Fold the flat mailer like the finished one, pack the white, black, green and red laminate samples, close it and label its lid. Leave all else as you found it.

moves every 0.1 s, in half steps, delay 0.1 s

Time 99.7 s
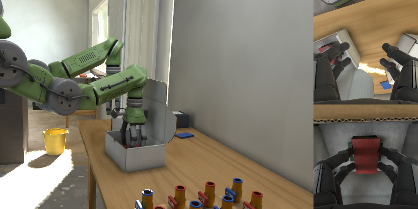C510 R482580487500600500454500589047t518470646i518533646m482533646r482470646e433527427 L458553524505600497502503600060t518538647i518462646m482462646r482538646e390516493

R500494497t500499500i500502500m500502500r500499500e501502501 L514462494497562491500t500488500i500512500m500512500r500488500e506448506
R500468497t500498500i500502500m500502500r500498500 L514462494497562491500t500488500i500511500m500512500r500489500
R499424499t500498500i500502500m500502500r500498500 L514460494497562491500t500489500i500511500m500511500r500489500
R500394494500496500500t500492500i500507500m500507500r500492500 L513460493499562493500t500495500i500504500m500504500r500496500
R503386492500490500500t500492500i500506500m500506500 L513460493499562493500t500497500i500504500m500505500r500496500
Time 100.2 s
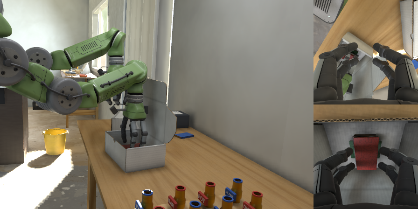C510 R482570487500600500453500588053t518467646i518536646m482536646r482467646e434523428 L462543523508599490555504583024t518519647i518479646m482480646r482521646e392504494

R510396479503474500500t500507500i500493500m500494500r500506500 L513462493497562491500t500498500m500502500
R519414462504452499500t500512500i500488500m500488500r500512500 L513462493497562491500t500494498i500508498m500509498r500492498
R526436449506436497500t500512500i500488500e506474486 L510470493499548493500t500499500i500500501m500501500r500500501e517476509
R529454447507430499500t500511500i500488500m500488500r500512500 L506482494501524496500i500501501r500499501
R529466447507430499500t500511500i500489500m500489500r500511500 L500496497501506499500t500503501i500499501
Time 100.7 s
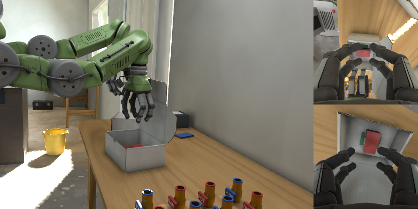C510 R486548479501600505424498565039t518473647i518529646m482529646r482473646e437515423 L465535521508598484588500547016t518515646i518483646m482485646r482516646e396497496

R529470447507430499500t500505500i500490500m500489500r500504500
R526472447509430497500t500504500i500496500m500496500r500505500 Lt500501500
R527472448509430497500t500501500r500501500
R529472447507430496500t500505499i500496499m500496499r500506499
R529472447506430497500t500501500i500498500m500498500r500502500
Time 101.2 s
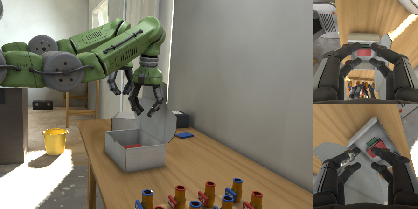C510 R494541466497599512400496508021t518482647i518519646m482519646r482481646e439507415 L466534521508598485588500547018t518517647i518483647m482483646r482517647e395497496

R529472447507430496500t500503499i500496499m500496499r500504499
R527472448509430497500t500499501i500500501m500500501r500499501
R522478459506446497500
R510486479501472499500
Rt500499500
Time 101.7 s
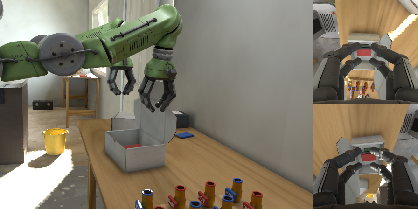C510 R501535454492599515411500455017t518484647i518517647m482517647r482483647e442498410 L466534521508598485588500547018t518517647i518483647m482483646r482517647e395497496

Re496486499
Re499486499 Le504502501
hold
hold
hold
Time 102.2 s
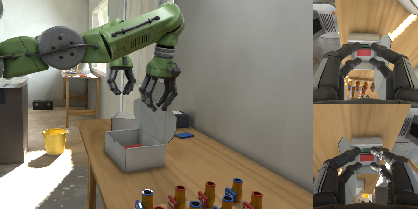C510 R501534454492599515411500454018t518483647i518517647m482517647r482483647e441496409 L466534521508598485588500547018t518517647i518483647m482483646r482517647e395497496

hold
hold
R500500500
hold
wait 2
R524494516 L528494509
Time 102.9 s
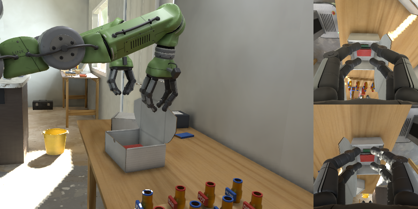C510 R501534454492599515411500454018t518483647i518517647m482517647r482483647e441496410 L466534521508598485588500547018t518517647i518483647m482483646r482517647e395497496

R551492532 L558492519
R566500542 L572500525
R560518539 L566518525
R535540524 L541542516
R511558509t500503500i500497500m500497500r500503500 L514558506t500497500i500503500m500502500r500496500
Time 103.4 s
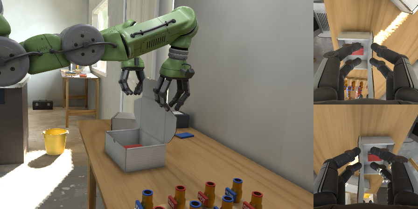C510 R514536463491599514411499454018t518483647i518517647m482517647r482483647e454495417 L480536526507598484589501546018t518517647i518483647m482483646r482517647e409496502

R496552499503500497500t500506500i500494500m500495500r500506500 L496552499t500495500i500505500m500504500r500494500
R493530496m500495500 L493532496t500495500i500505500m500504500
R496512499t500506500i500494500m500494500r500506500 L496514499t500495500i500505500m500504500r500494500
R497506500500504500500t500506500i500494500m500494500r500506500 L499504499500496500500t500495500i500505500m500504500r500494500
R492502497500524500500t500506500i500494500m500494500r500506500 L493500496500476500500t500495500i500505500m500504500r500494499
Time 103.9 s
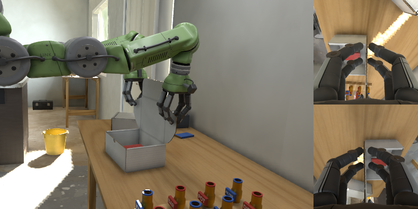C510 R514546463492599515411500454005t518490647i518511647m482511647r482489647e453501416 L480546526508598485588500547006t518511647i518489647m482487646r482510647e408501502

R480500491500546500500t500505500i500494500m500494500r500506500 L483500489500452500500t500495500i500505500m500505500r500495499
R470498490500560500500t500504498i500495498m500495498r500505498 L476498481500440500500t500499500i500505500m500505500
R468498493500562500500t500509495i500488494m500487493r500511494 L475498477500438500500t500497498i500505498m500505498r500495498
R469500497500562500500t500514492i500482490m500480489r500517490 L479498476500438500500t500491495i500511494m500512494r500489494
R472500503500562500500t500516492i500482490m500479489r500517490 L485500476499438501500t500484492i500516491m500518490r500482490
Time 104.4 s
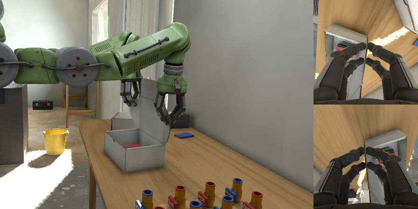C510 R510546462500599517400501495000t518492647i518506647m482509647r482494646e445509413 L477546523514598490559499580000t518510647i518494647m482490647r482506647e401510497

R473498507501564501500 L489500474499438501500t500484492i500516491m500519490r500482490
R472498508501564501500t500514493i500483491 L493500473500438500500r500482491
R473498510501562501500m500481490 L496498470499438499500
R473498512500562500500 L496498470499438499500
R474498517500562500500 L497498469499438501500
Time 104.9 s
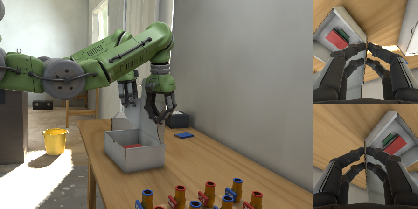C510 R504546463509598515413500549000t518493647i518506646m482507646r482494646e439516414 L475546518518598499508500600000t519508646i518494646m482492646r482505646e398517491

R476498518501562501500 L502498470499440501500
R479498521501562501500 L506498472500440500500
R483498522500562500500 L509498472500438500500
R484498524500562500500 L512498472499438499500
R487498521500554500500t500511494i500487493m500487493r500514493 L513496476499446499500t500489495i500513494m500513494r500486493
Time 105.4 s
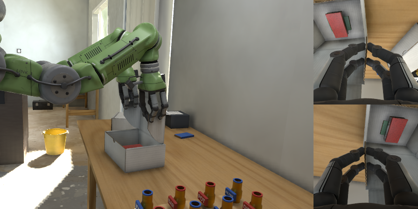C510 R499546468516598508452501588000t518493647i518506646m482507646r482493646e436518418 L476546511515598508454500589000t519507646i518494646m482492646r482505646e400519487

R493496507500518500500t500504498i500495498m500495498r500505498 L504496490500484500500t500496498i500504498m500504498r500495498
R500496492500476500500t500499500i500501500m500501500r500499500 L494496506500526500500t500501500i500499500m500499500r500501500
R507494479501444501500t500498500m500502500 L487494518500556500500t500502500i500499500r500501500
R513490473503428500500t500498500i500502500m500502500r500499500 L486490525500570500500t500502500i500499500m500498500r500501500
R519484473501422499500t500498500i500502500m500503500r500499500 L490484530500578500500t500502500i500498500m500498500r500501500
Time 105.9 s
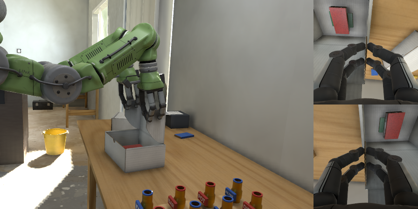C510 R499546467514599509444500583002t518490647i518508647m482508646r482490647e437517416 L475545512516598507462500593002t519510647i518492646m482490646r482508647e399518489

R523474478500424500500t500495500i500506500m500506500r500495499 L494474531500578500500t500505500i500494500m500495500r500506499
R521452485500436500500i500506500r500495499 L497450528500566500500i500494500r500507499
R517430489500444500500t500504500i500496500m500497501r500504500 L500436525500556500500t500501499i500497500m500499500r500504499
R513422493496446501500i500495500m500496501r500504501 L501450527500554500500t500504500i500494501m500496501r500506501
R510422496493444501500t500506500m500495500r500504500 L501476533499556499500i500495500
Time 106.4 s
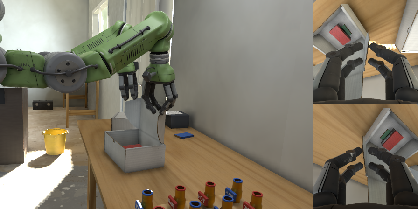C510 R505534463506599516407500537006t518488647i518511647m482512647r482488647e443504415 L475535519517598496522501598011t519514646i518487646m482486646r482514646e401506495

R510426499491442503500t500506500i500495500m500494500r500506500 L501492538499560499500m500496500
R508430503491442503500t500504498i500496498m500495498r500505498 L501496538497560497500i500498500r500501500
R507434513490442501500t500509496i500488495m500488495r500513495 L501496538497560497500
R500440528489444500500t500514493i500480490m500480490r500520490 L501498535499560496500m500499500
R488460556490452498500t500508497i500489496m500489496r500511496e518452550 L501502530500558494500
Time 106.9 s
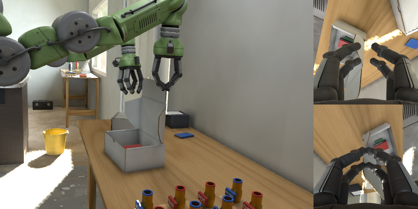C510 R507518463498599510400499491000t518494646i518506646m482506646r482494646e448484418 L476533528514598486565502576020t519518647i518482647m482482646r482518647e403499501

R479482582490458496500t500503499i500495498m500495498r500504498 L500510525501558493500
R476498596492464494500m500496498r500504498 L501518521502558490500
R475500592493470493500t500503498i500495498 L501526516502558487500
R482502559497482494500t500503498 L501534510500558486500
R491500520500492497500t500503498i500495498r500504498 L501534507502554484500
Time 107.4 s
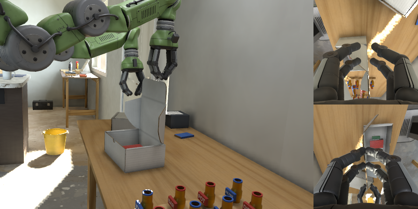C510 R503513485499600500411499454000t518494647i518506647m482506647r482494646e450475435 L477538534511597479596495528020t519518647i518482647m482482646r482518647e406495507

Rm500496498 L501520501502534490500
L499506496501514496500
Ri500496498
hold
hold
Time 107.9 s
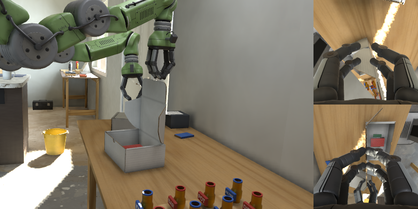C510 R502513486500600500412500453000t518494646i518506647m482506646r482493646e450475435 L477542535512596477599489507020t519518647i518482647m482482646r482518647e406496508

Rt500503498 L499498499
L500498497
hold
hold
Rt500502499
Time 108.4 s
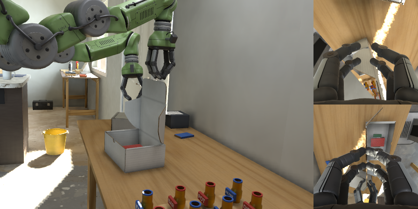C510 R502513486500600500412500453000t518493646i518506646m482506646r482493646e450475435 L477542535512596477599489508020t519518647i518482647m482482646r482518647e406496508

hold
hold
R499514496r500503498
R496526493m500497498
R479528484
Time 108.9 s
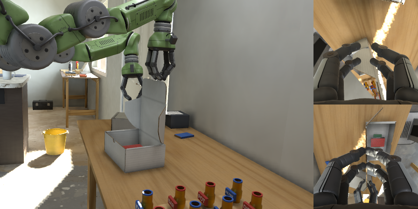C510 R502516486500600500412500453000t518493646i518505646m482505646r482494646e450478434 L477542535512596477599489508020t519518647i518482647m482482646r482518647e406496508

R459520476i500498499
R447526468t500504499i500494498m500495498r500507498
R445532467t500505499m500494498
R452538471497498503500i500493498
R461542477r500506498
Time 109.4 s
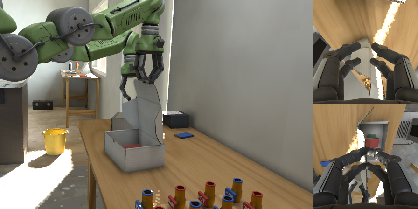C510 R490519479501600501412502453000t518496645i518506646m482506646r482495645e440484427 L476542535512596477599489508020t519518647i518482647m482482646r482518647e406496508

R470548481i500491497m500492497
R476550484i500490496r500506498
R482550487r500507498
R487548490t500504499m500492497
R492544491
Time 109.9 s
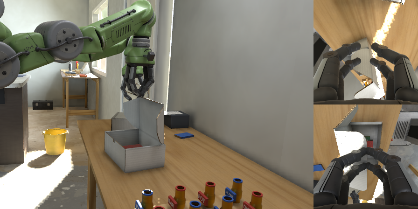C510 R485529477500600500412500453000t518496646i518506647m482506646r482495645e435491423 L477542535512596477599489508020t519518647i518482647m482482646r482518647e406496508

R494542494t500506498i500489496m500489496r500509497
R499536499t500506497i500487494m500488495r500511495
R503526497
R513480485t500501498i500492495m500493496r500506497
R522436468t500492500i500502498m500504499r500495499
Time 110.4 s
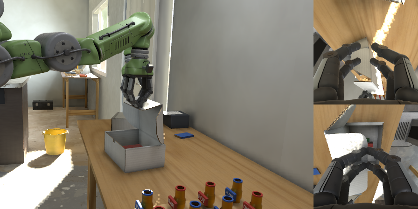C510 R485536475500600500412500453000t518496646i518507647m482506647r482495646e435497422 L477542535512596477599489508020t519518647i518482647m482482646r482518647e406496508

R536422451504496501500t500487501i500510500m500511500r500488501
R546436438506492503500t500488501i500511500m500511500r500488501
R557460427510486504500t500493501i500509501r500490501e536482471 L499498496e503486500
R564484423514482506500r500496500 Le501486499
R570506429514478506500
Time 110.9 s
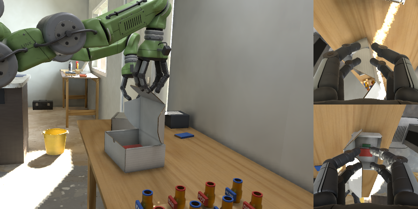C510 R498522460497600507417501445019t518482647i518517647m482517646r482482647e441489415 L477542535512596477599489508020t519518647i518482647m482482646r482518647e406495508

R571520439516476504500
R567546465517472503500
R561568494517472503500e551540495
R555582510516472502500
R549578516516474499500
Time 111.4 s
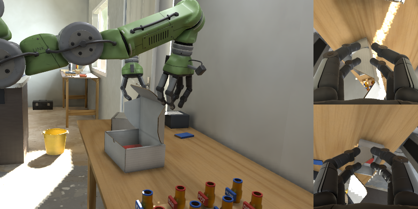C510 R516536453489598519432506427020t518482647i518518647m482518646r482482647e454495411 L477542535512596477599489508020t519518647i518482647m482482646r482518647e406495508

R531550512511482497500
hold
hold
hold
hold
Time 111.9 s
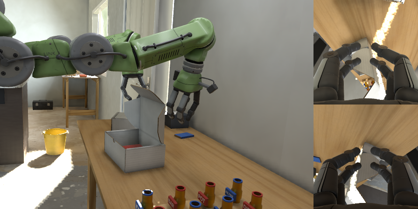C510 R520542455488597523438511422020t518482647i518518647m482518646r482482647e458499411 L477542535512596477599489508020t519518647i518482647m482482646r482518647e406495508

hold
hold
R497500500
hold
hold
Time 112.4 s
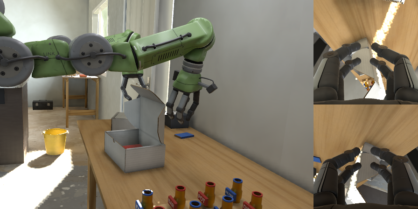C510 R520542455488597523438511422020t518482647i518518647m482518646r482482647e457499411 L477542535512596477599489508020t519518647i518482647m482482646r482518647e406495508

hold
R481500532 L513498465500498500500
R465500565500498500500 L528498434500496500500
R463500567 L529498432
R470498549501500501500 L522500448500498500500
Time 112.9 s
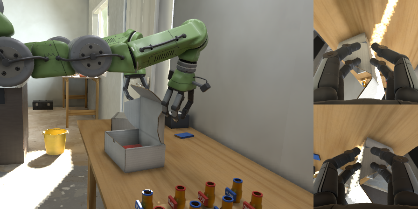C510 R515542465488597522439510422020t518482647i518518647m482518646r482482647e455500416 L482542525512597477599490509020t519518647i518482647m482482646r482518647e407497503

R473502532504510504500 L509502460494490500500
R474504520508518511500t500503500i500497500m500498500r500503500 L500506466487482498500t500497500i500503500m500502500r500497500
R474506517511526517500t500506500i500495500m500496500r500505500 L500506472482474498500t500495500i500505500m500505500r500495500
R479506521511528517500i500495500m500495500 L506506472477472500500t500495500i500505500m500506500r500495500
R486504517508520511500t500506500i500495500m500499500r500505500 L507504482483480500500t500495500i500505500m500501500r500495500
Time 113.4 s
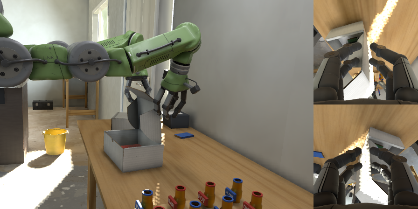C510 R509543471483594530426508433011t518487647i518514647m482518647r482486647e454504416 L484543517517594469596491526012t519514647i518486647m482481647r482515647e406501502

Rt500505500i500495500r500505500 Lt500495500i500505500r500499500
Rt500505500i500495500r500505500 Lt500495500i500505500m500499499
Rt500506500i500494500r500505500 Lt500495500i500505500
Ri500494500r500505500 Lt500495500i500505500
R493500501t500501500i500498500m500499500r500503500 L496498496t500498499i500503498m500505498r500495498
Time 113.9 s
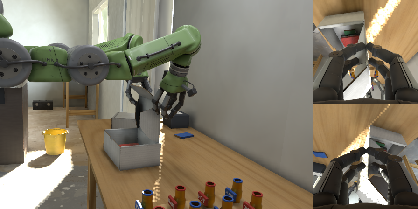C510 R509543472482593533424508436000t518494647i518508648m482519647r482492647e454505416 L485544517518592467595492530000t519507647i518492647m482478647r482514647e406502502

R486506497504500496500t500505498i500493497m500493499r500506498 L490504493504498496500t500491495i500514493m500518494r500483493e486506491
R477510491506500492500m500492498 L482508487507498490500t500484490i500524485m500529488r500473486
R468514484509502486500i500493497r500504498 L469512480509500486500t500481488i500527483m500532485r500469482
R461516480509502483500t500505498 L461518474509500483500i500527483
R456522478510500482500 L458526474510500482500m500519490
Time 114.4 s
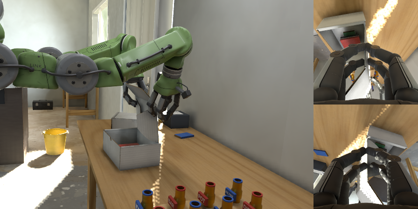C510 R504546469491592537425518437000t518495647i518507647m482516646r482496645e445513411 L480545514528592472594481530000t519503644i518495645m482492642r482509645e397509497

R458526480512500480500m500496499r500502499 L459532473511500483500t499484490m500518490r500472484
R461532480510500482500t500500499i500498498m500498500r500498500 L463538474510500485500t499490494i500518489m500513494r500480490
R466536483507500487500t500492499i500506499m500501501r500491501 L468542476509502489500t499504500i500501498m500501501r500497499
R476534484499494493500t500487499i500511499m500504501r500487501 L475544483508506500500t500513502i500488501m500493503r500509502
R489534486490488496500i500511500r500487501 L486544491510512510500t500515503i500487502m500493503r500511503
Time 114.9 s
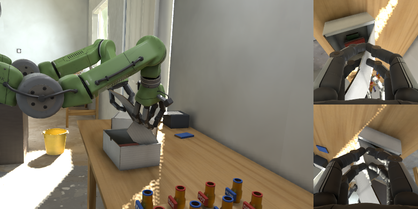C510 R495552465503590544429532438002t518491646i518509646m482514645r482492646e432524404 L470550510540589478590466527000t519505644i518495644m482488644r482508644e383518490

R504530487482482501500m500505502r500492501 L496538504508516520500t500514503i500488503m500493503r500511503
R514526489477482508500i500503501m500503501 L500532514507518527500t500509502m500496502r500506502
R510516496474482514500m500501500 L501520510503518531500
R500504494477486517500m500499500 L500510500498514530500t500499500m500501500r500499500
R502478467486492511500 L497502494498508518500t500496499r500496499
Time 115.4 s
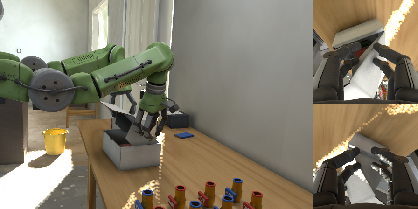C510 R497558462490596525438514423021t518482646i518518647m482519647r482482647e438518409 L470558511516596477598486511024t519522647i518482647m482477648r482524648e391513492

R506456441493500504500t500497501i500503500m500503500r500497500 L494502494500504508500m500504498r500495499
R488438450493512499500t500491501i500509500m500509500r500491500 Lm500505498r500493499
R462432478487522498500t500487501i500513500m500513500r500487500 Lm500506498r500492499
R445432504484528498500t500490500m500511500 Lm500506498r500491499
R443438519482530498500 Lm500506498r500490498
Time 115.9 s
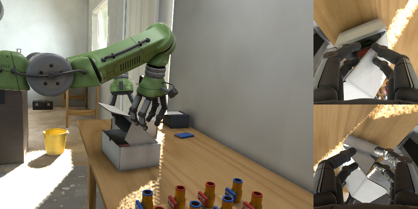C510 R491544454492598517429506430043t518470647i518529647m482529647r482471647e434509406 L469558510513596477599489510020t519518646i518482647m482479647r482524648e393512493

R440456539482528496500 Lm500507498r500489498
R437476559482528496500 Lm500507498r500489498
R437494573483524497500 Lm500507498r500488497
R441506577483520497500 Lm500507498r500488497
R455518566482514507500 Lr500487497
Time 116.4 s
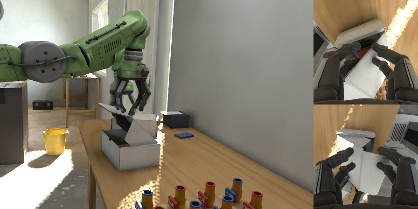C510 R476539468498600503415499447047t518468647i518532647m482532647r482468647e428504415 L470558511513596477599489510020t519518646i518482647m482481647r482522648e393512493

R471524551481510518500 Lm500507498
R490526530483506525500 Lr500487496
R498524516484502527500
R501514504491500517500 Lm500507498r500487496
R499504499499500507500 Lr500487496
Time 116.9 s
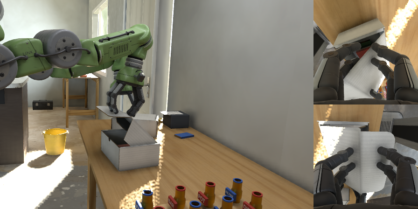C510 R473545476480597488415476453047t518468647i518532647m482532647r482468647e435495426 L470558511513596477599489510020t519518646i518482647m482481647r482519647e393512493

Lm500508497r500487496
hold
hold
Lr500487495
R500500497 L497502500r500486495
